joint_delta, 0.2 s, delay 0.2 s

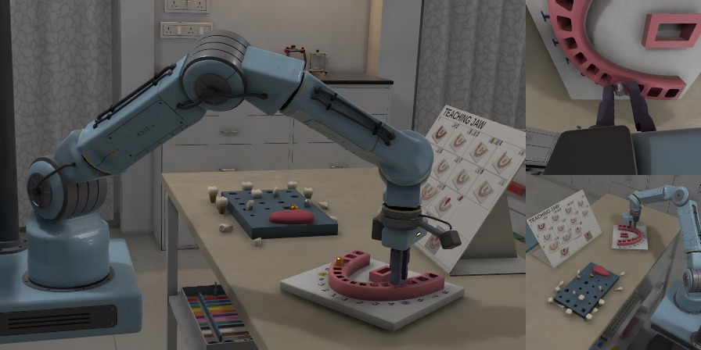R joints 52 51 39 81 -54 70 -159, 576 -304 59, 0 0 -100, 73 69 0, 20. Torso joints 522. Base. Camera 41 -1372 494, 26 94 -23, 96 -26 3

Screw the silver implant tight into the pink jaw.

R496501499499500501502489 B500500500
